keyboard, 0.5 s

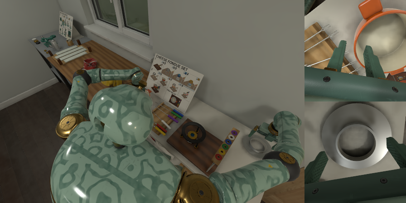R 596 763 358, 1 100 1, 75 0 -66, 110. L -116 709 658, 0 100 -1, -4 1 100, 34. Base. Camera 824, -3 75 67, 100 4 0

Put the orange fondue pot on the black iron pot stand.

L> a1 f53 w2
